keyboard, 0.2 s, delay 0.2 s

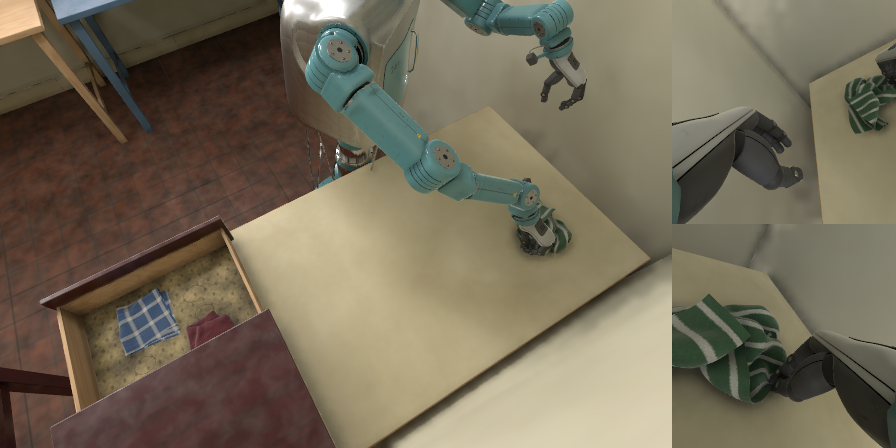R 519 990 438, 0 100 1, 76 1 -65, 0, tips 14 39 124, 23 44 124, 4 50 125. L 581 769 777, 0 100 0, -86 0 51, 34, tips 15 -22 125, 21 -71 126, 4 -72 125. Base. Camera 1005, -3 89 46, 100 3 0

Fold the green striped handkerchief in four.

R> a2 r12 w4 L> x2 thumb 0 -1 0 index 0 1 0
